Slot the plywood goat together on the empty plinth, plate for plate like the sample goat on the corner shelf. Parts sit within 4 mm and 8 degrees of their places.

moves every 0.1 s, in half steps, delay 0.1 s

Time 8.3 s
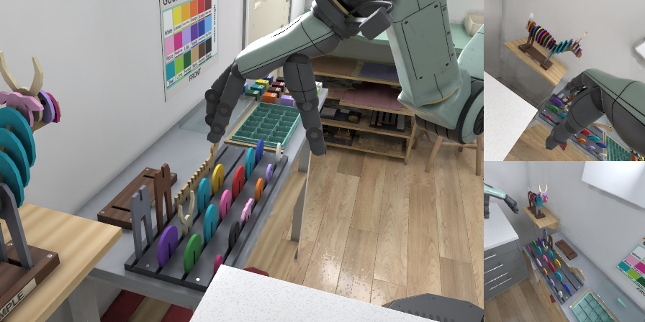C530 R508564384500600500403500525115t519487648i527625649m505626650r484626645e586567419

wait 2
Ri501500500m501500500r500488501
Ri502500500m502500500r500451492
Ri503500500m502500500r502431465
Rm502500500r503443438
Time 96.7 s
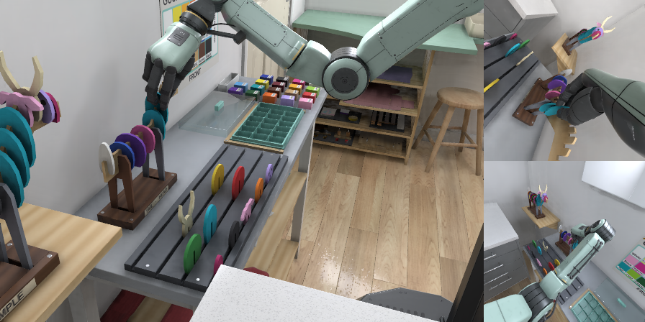C530 R457595485466594506461492408001t519545649i531565650m508567650r487551568e559579493

R500504500
hold
hold
R500500500t501505499i499497499m499497499
Rt500501500i500499500m500499500
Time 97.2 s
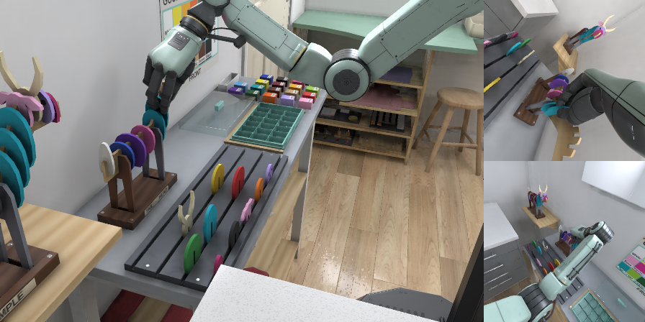C530 R457596485466594506461492408001t519545649i531565650m508567650r487551568e560580493

Rt500499500i500501500m500501500
hold
Rt500500499i500501500m500501500
Rt500499500i500502500m500502500
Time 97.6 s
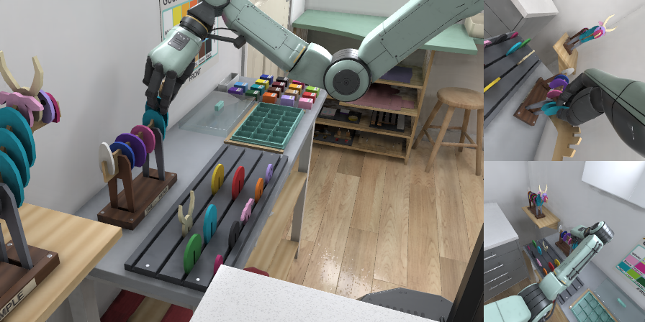C530 R457596485466594506461492408005t519543649i531566650m508568650r487551568e560580493

Rt500495500i500507500m500505500r500500501
Rt500495500i500508500m500505500r500498506
Rt500497500i500505500m500503500r500499506
Rr500499507
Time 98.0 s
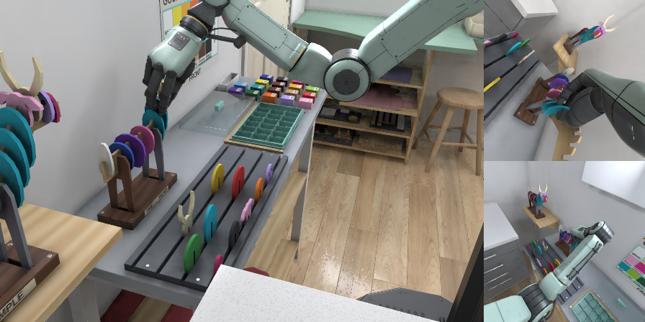C530 R457596485466594506461492408013t519539649i531572650m508573650r487550570e560580493

R500486500i499500500r500499506
R500464500r500499505
R505444491500506500500
R511432474499520502500
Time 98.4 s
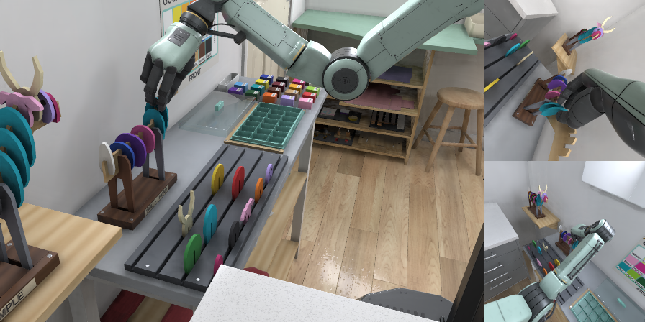C530 R457593485465594506461492408015t519538649i531573650m508573650r487548578e558579493

R519442454499530502500r500500501
R527464438500534500500
R531484431500536500500
R529498430499536502500
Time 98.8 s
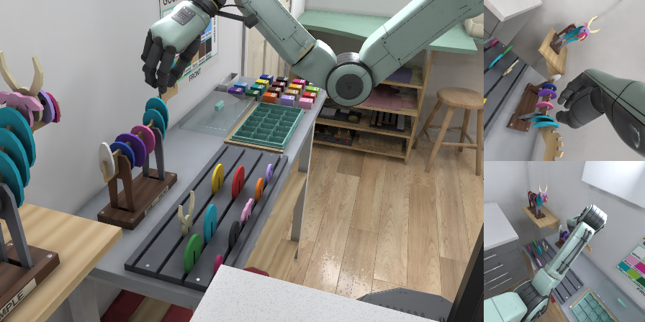C530 R461581477467593513443491418015t519538649i530573650m508573650r487548580e560581487

R529508430499536502500
R531514431500536500500
R531518431500536500500
R528524431499536502500
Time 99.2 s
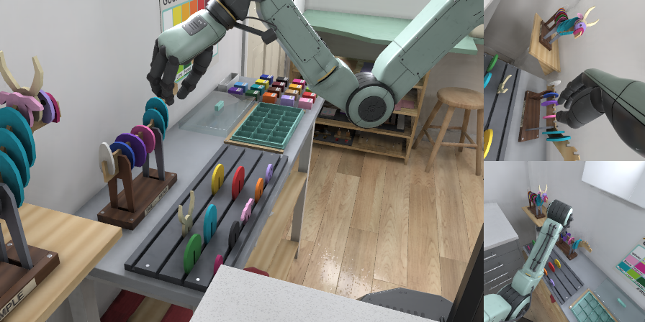C530 R468582461471593521423490437015t519539649i530573650m508573650r487548580e568588474

R528530433499536502500
R527534438500536500500
R527538439500536500500
R524542440501536503500
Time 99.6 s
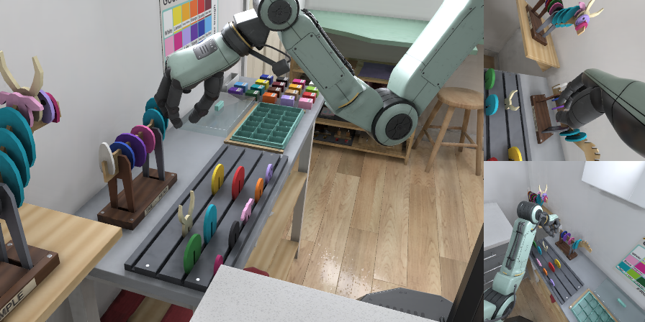C530 R474587448476593527410489459015t519539649i530573650m508573650r487548580e577592463

R525546443502536501500
R523550447500536500500
R520554452499536502500
R517558457499536502500
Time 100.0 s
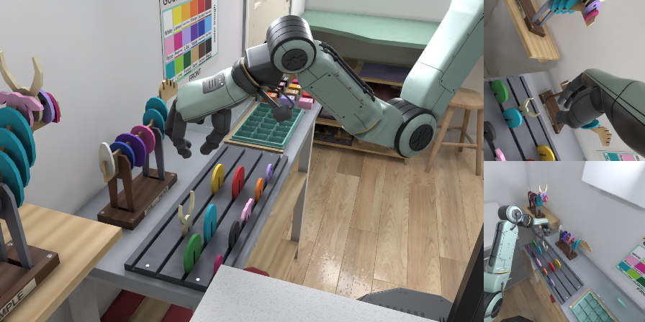C530 R480597436484593533402488486015t519539649i530573650m508573650r487548580e583594455

R516562461499536502500
R513566466500536500500
R508570475500534500500
R505574482499530502500
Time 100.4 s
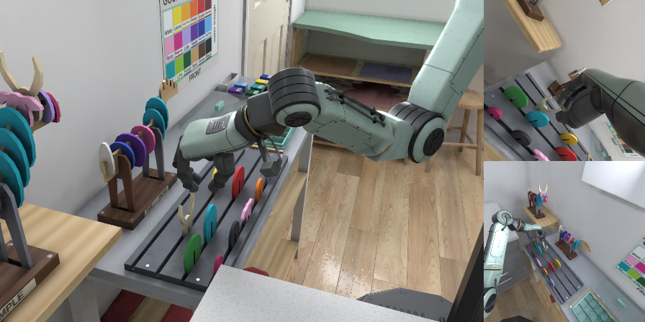C530 R484612426495593536403487518015t519539649i530573650m508573650r487548580e584593449

R503566490499522502500
R502550496500510500500
R502532501498502499500
R502514501
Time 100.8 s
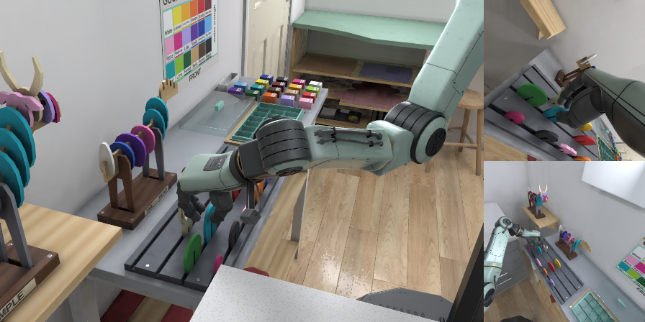C530 R485627423500593536407487535015t519539649i530573650m508573650r487548580e583591445

hold
hold
Rt500504500i500495500m500496500
Rt500506500i500494500m500495500
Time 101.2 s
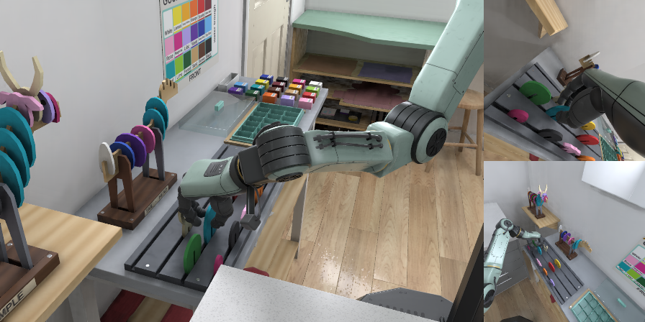C530 R485629423500593536407487535015t519539649i530573650m508573650r487548580e584591446

Rt500506500i500494500m500495500
Rt500505500i500493500m500494500
Rt500505500m500494500
Rt500503499i500497499m500499499
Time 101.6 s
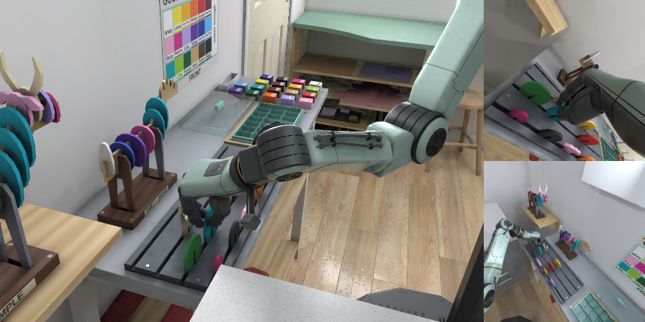C530 R485629423500593536407487534003t519544649i531566651m509567651r487548580e584591446

Rt501507497i499497498m499499498r500500499
Rt501511496i499496498m499497498r500500496
R499486502t502512496i499495498m499495498
R500462500i499494498r500500496
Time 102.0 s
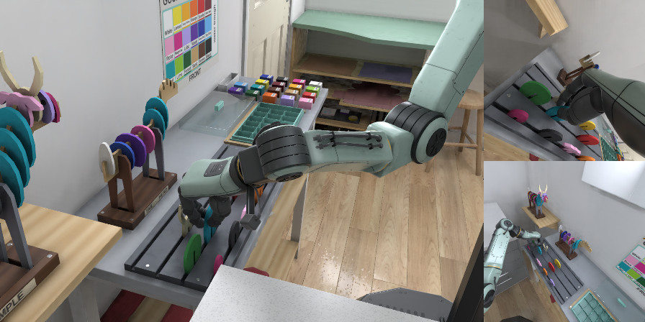C530 R485628423500593536407487534002t519545649i531565650m508567650r487548577e584592446

R498440504500494500500r500500497
R497426510501482498500r500500497
R494424520501472498500r500501497
R492432529501466498500
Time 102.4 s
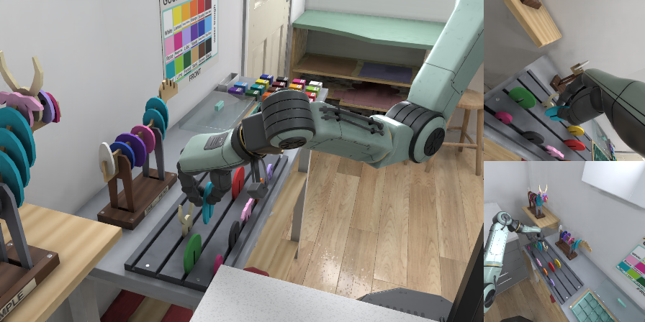C530 R484614425497593536404487525001t519545649i531565650m508567650r487548573e583591446

R488440537501464498500r500501497
R483444541501464498500
R483450545501464498500r500501497
R482452549500464500500
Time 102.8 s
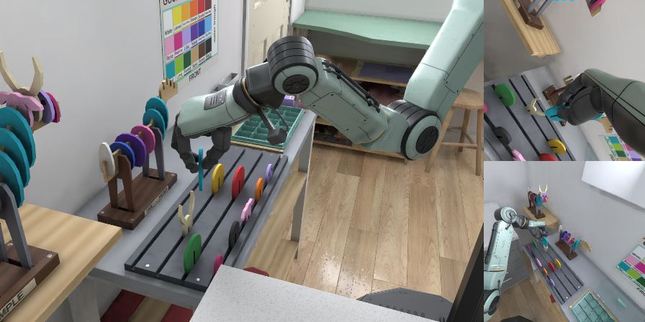C530 R481601433488593534401489497001t519545649i531565650m508567650r487550570e583593453

R481456551500464500500
R482458553501464498500r500502499
R478460556501464498500
R478462556501464498500
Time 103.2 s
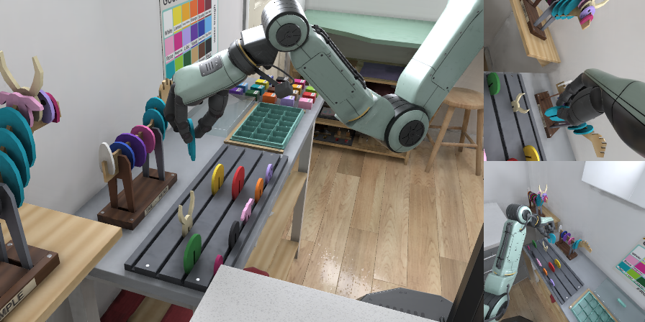C530 R477591444480593530405489469001t519545649i531565650m508567650r487551568e580593460

R479464559501464498500
R478466561499466497500
R476466560499466497500
R478470561501464498500
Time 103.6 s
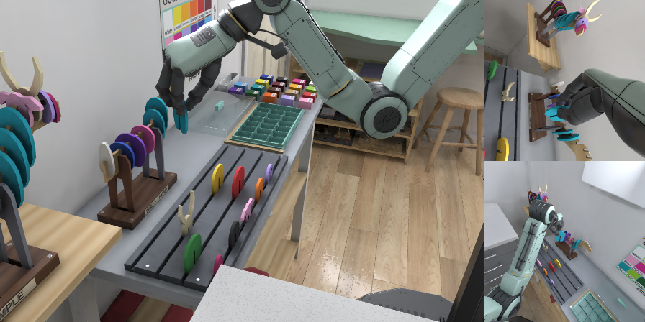C530 R471583457474593524417491444001t519545649i531565650m508567650r487552567e572590469

R477472562501464498500
R475472561499464497500
R474474563499464497500
R476476564498464499500
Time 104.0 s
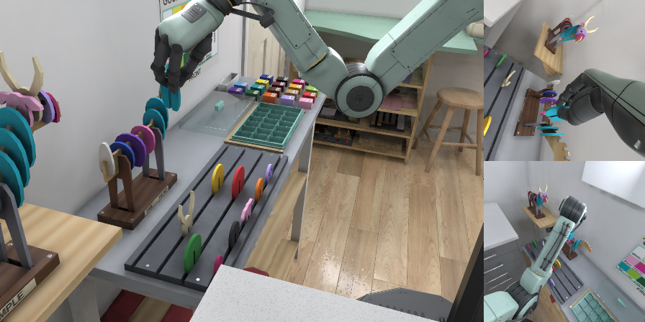C530 R467577469469594517434492425001t519545649i531565650m508567650r487552567e563584481

R476478564498464499500
R474480563501466498500
R477488558501472498500
R481498546501482498500
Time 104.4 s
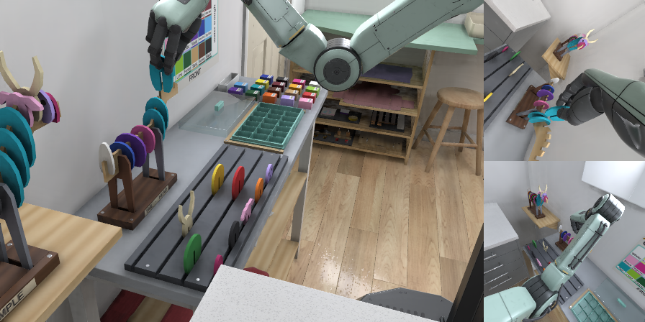C530 R460572484466594507460493409001t519545649i531565650m508567650r487552567e553574493

R487502529500492500500
R495502511
hold
hold
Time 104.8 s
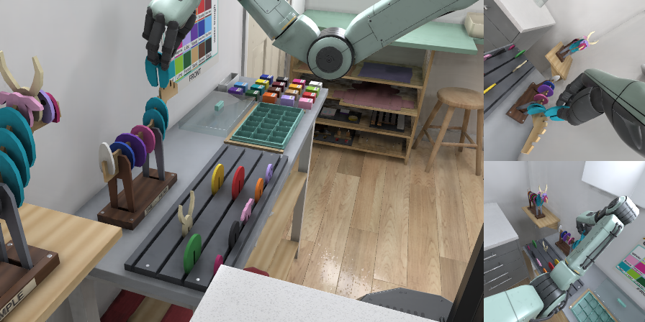C530 R458572490466594505466492406001t519545649i531565650m508567650r487552567e550569498

R504502500496502503500
R505506503492504507500t501510497i498493497
R504514502493504505500
R502524501
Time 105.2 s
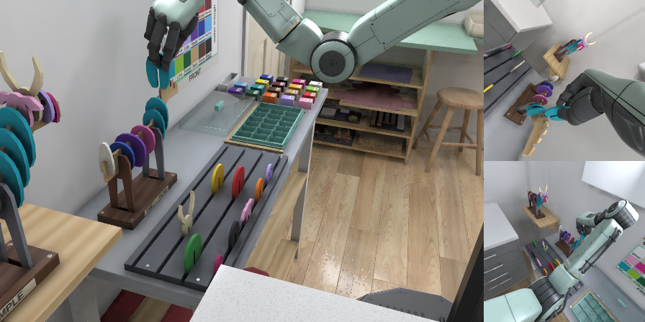C530 R458573490463593502464488407001t519545649i531564650m508567650r487552567e552571498

R500528500
R498530499
R500530500
R501524498
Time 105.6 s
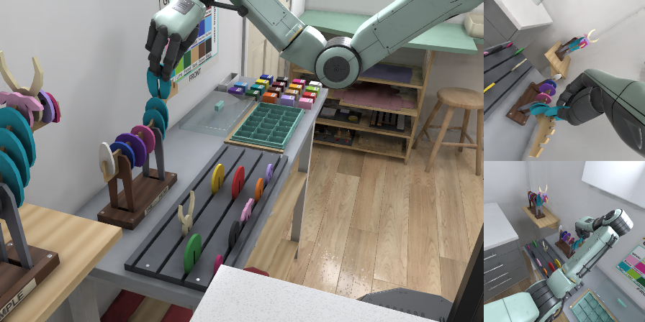C530 R458580490464593502464488408001t519545649i531564650m508567650r487552567e555574498

R500514500
hold
hold
hold
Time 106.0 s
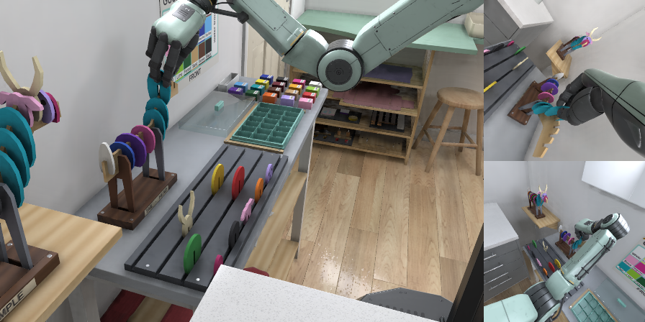C530 R458583490463593502464488408001t519545649i531564650m508567650r487552567e556576497

R503510499
R503522499
R500528500
R497526501
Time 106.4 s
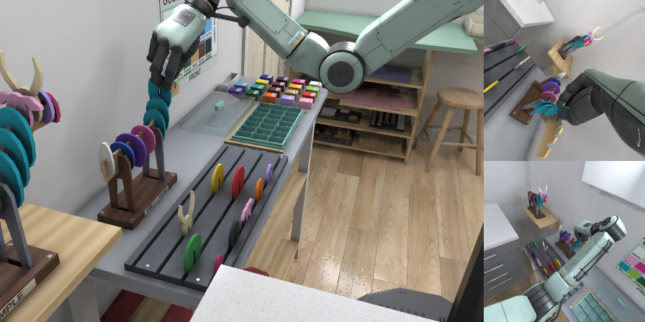C530 R459585490463593502464488408001t519545649i531564650m508567650r487552567e557577497

R500526500
R502524501
R500512500
R500502500
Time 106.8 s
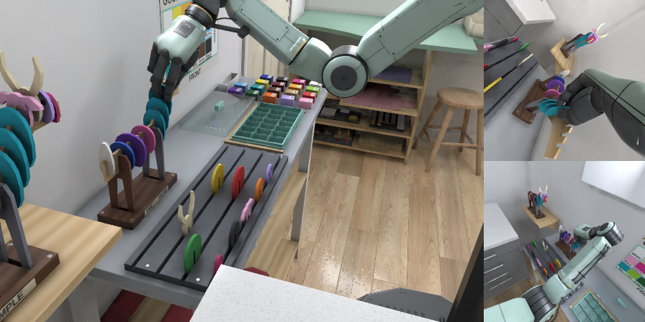C530 R459591490464593502464488408001t519545649i531564650m508567650r487552567e559579497

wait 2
Rt501505499i499497499m500497499
Rt500501500i500499500m500499500
Rt500499500i500501500m500501500
hold
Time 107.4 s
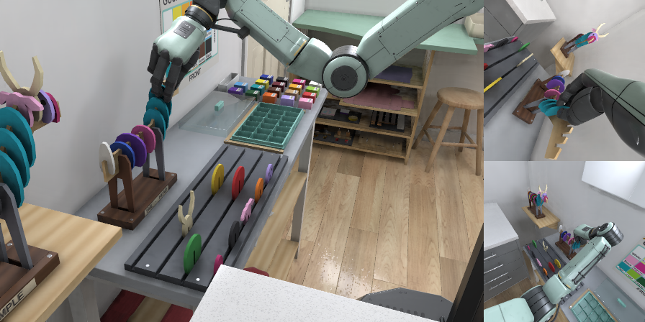C530 R459591490463593502464488408002t519544649i530565650m508567650r487552567e560579496

Rt500499500i500501500m500501500
Ri500501500m500502500
Rt500495500i500505500m500506500r500500501
Rt501495500i500507500m500506500r500498505
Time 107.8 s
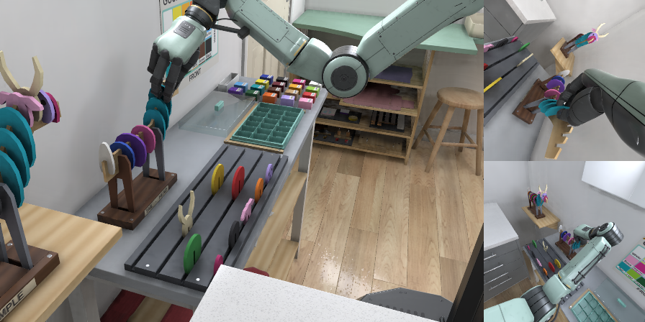C530 R459591490463593502464488408006t518543649i531566650m508569650r487552567e560579496

Rt501497500m500504500r500499506
Ri500503500m500500499r500499506
Rm500499500r500499506
Rr500498505
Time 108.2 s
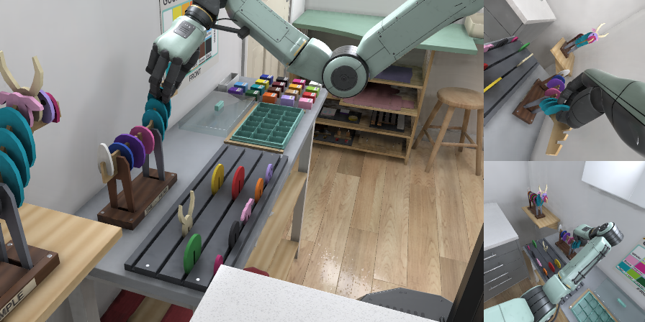C530 R459591490463593502464488408016t519539649i531573650m508574650r487551574e560579496

R500488500r500498504
R500464500
R506450492500502500500
R521450477498508499500
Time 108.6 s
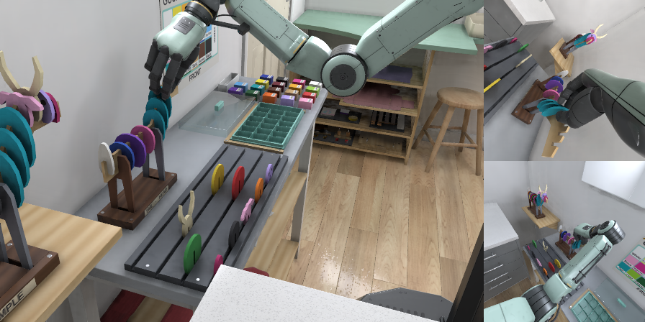C530 R458587490463593502464487408015t519539649i531573650m508573650r487548579e558578497

R532468465497516496500
R539496455496526495500
R541516451496534495500
R543524452496536495500
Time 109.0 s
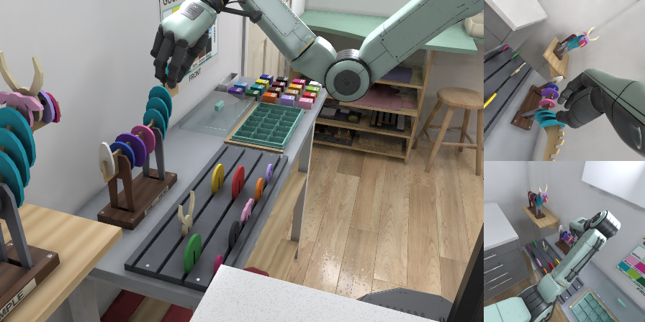C530 R465581483465594504452486413015t519539649i531573650m508573650r487548579e562581492

R542526454496534495500
R540528453494534495500
R540530453494534495500
R539530455496534495500
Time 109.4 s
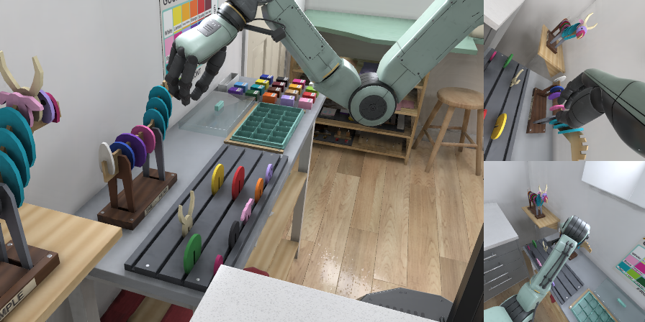C530 R474587472471595509430485431015t519539649i531573650m508573650r487548579e574591483

R539532455496534495500
R539534455496534495500
R538534457496534495500
R537536458496534495500
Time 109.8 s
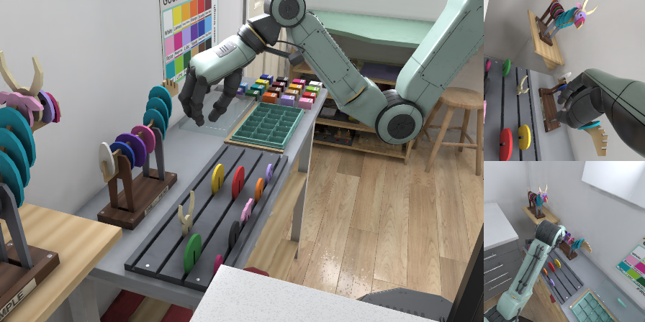C530 R483594462477597513413486453015t519539649i531573650m508573650r487548579e586597475

R534538459496534495500
R533540461496534495500
R533542461496534495500
R533544463496534495500
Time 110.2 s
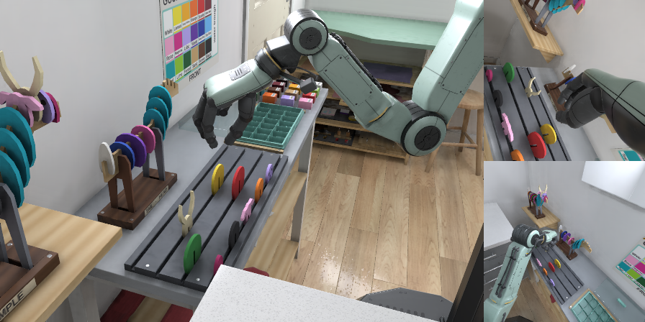C530 R492602453484598514403488478015t519539649i531573650m508573650r487548579e596601470

R532548465496534495500
R528550467496534495500
R526554471494534495500
R523556473494534495500
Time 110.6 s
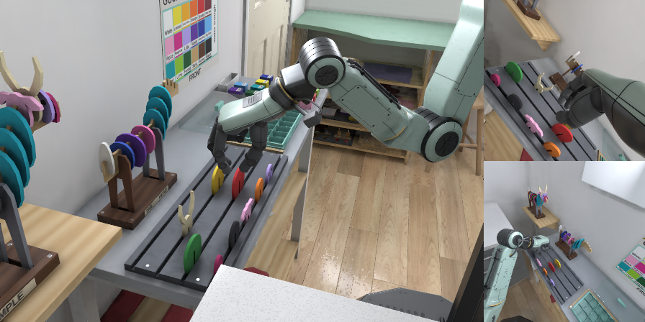C530 R499613445491599514401491506015t519539649i531573650m508573650r487548579e603603467

R518560478496532495500
R513562484496530495500
R509558491497522496500
R504548497
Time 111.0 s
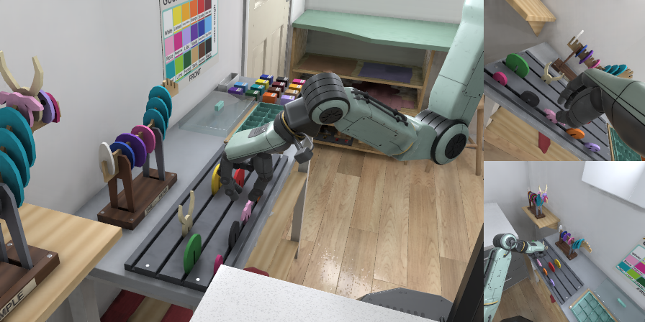C530 R503626440498599511405495531015t519539649i531573650m508573650r487548579e605603466

R500532500
R500512500
hold
hold
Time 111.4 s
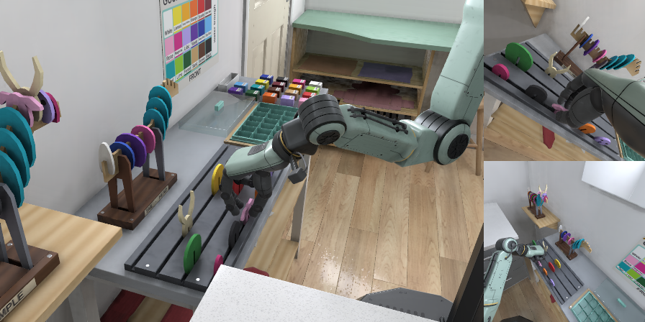C530 R504634440499599511406496535015t519539649i531573650m508573650r487548579e607603466

Rt500505500i500496500m500496500
Rt500506500i500495500m500494500
Rt500506500i500494500m500494500
Rt500506500i500494500m500494500
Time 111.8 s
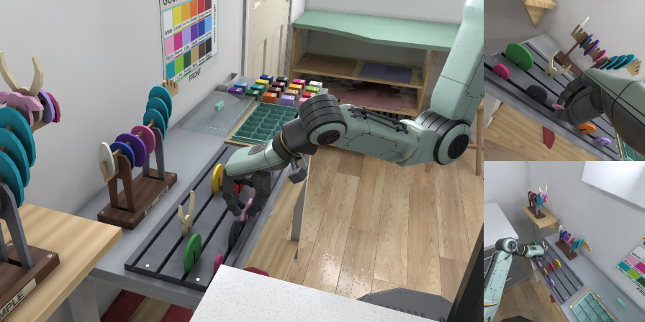C530 R504634440499599511406495534008t519542649i531570650m508570650r487548579e607603466

Rt500504500i500494500m500494500
Rt500503499i500498499m500498499
Rt501508497i499498498m500497497r500500499
Rt501512496i499497498m500496497r500500496
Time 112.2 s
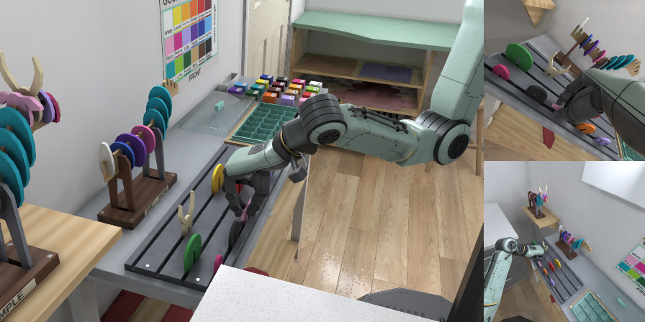C530 R504634440499599511406495534003t519544650i531566650m508566651r487548579e607603466

R500488500t501512496i499495498m500495497
R500464500500498500500r500500496
R495442504500488500500r500500497
R492430512500476500500r500500497
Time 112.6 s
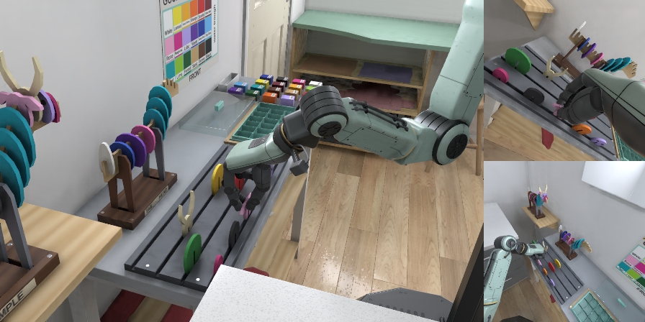C530 R504628440499599511406495532001t520546649i531566650m509566650r487548575e606603466

R485428520501468498500r500501497
R480432526500464500500
R476436530498464499500r500501497
R474440534498464499500
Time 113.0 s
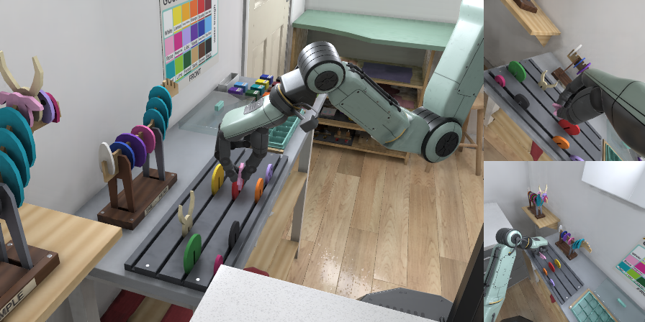C530 R500613444496599510400495508001t520546649i531566650m509566650r487549571e602602467

R470442536500464500500r500501497
R468446540500464500500
R466448541500464500500
R465450543500464500500r500502499
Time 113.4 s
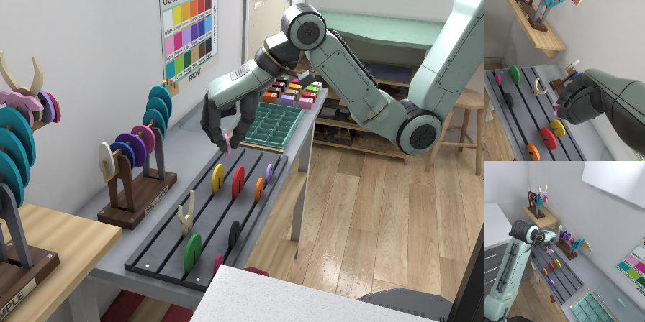C530 R494602452494599509402496483001t520546649i531566650m509566650r487550568e592600470

R464454544500464500500
R462456548500464500500
R459456549500466500500
R459458549498466499500
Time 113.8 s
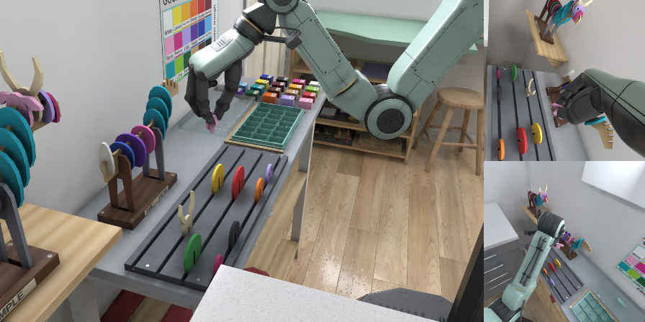C530 R485590463491599507412496453001t520546649i531566650m509566650r487552567e578594476

R459460549498464499500
R459462549500464500500
R458464551500464500500
R458466551500464500500
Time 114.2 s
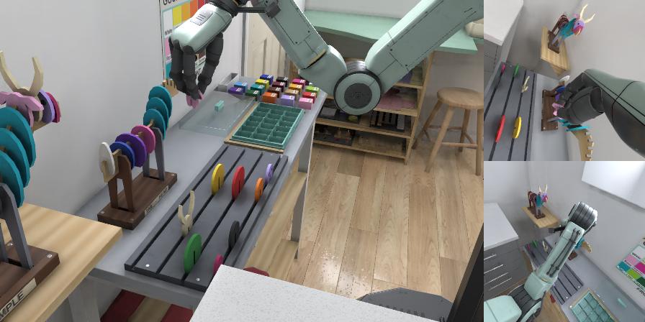C530 R475581474490599504429496430001t520546649i531566650m509566650r487552567e563584485

R457468552500466500500
R457468554500466500500
R457472554500466500500
R455476553499468502500
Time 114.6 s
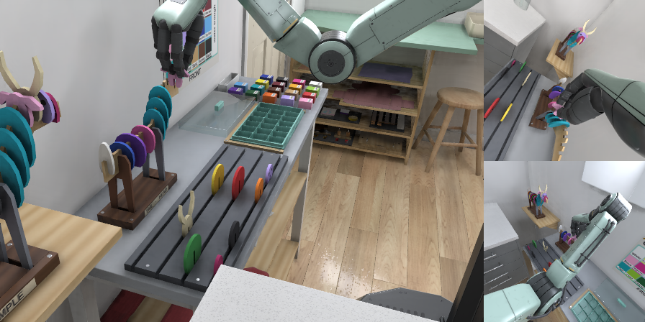C530 R466574485490599501451496413001t520546649i531566650m509566650r487552567e551570495

R461488545499476502500
R476512528500488500500
R489526512
R498518504
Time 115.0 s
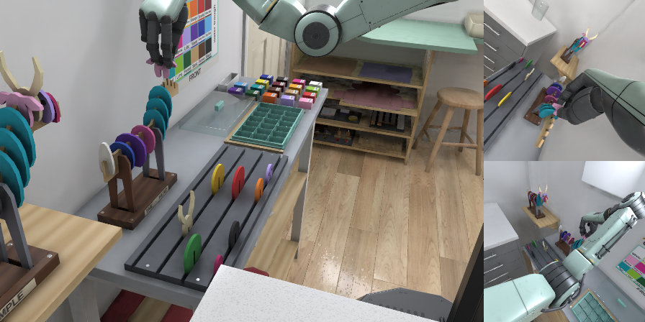C530 R459574494490600499465496406001t520546649i531566650m509566650r487552567e543558502

R500504500
hold
hold
R503502499498498504500
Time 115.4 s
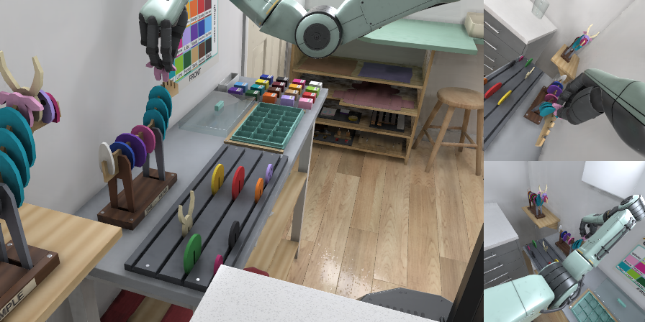C530 R459575494490599499465496407001t520546649i531566650m509566650r487552567e543558502

R504506500497496505500
R502514501
R500522500500498500500t502510496
R500526500
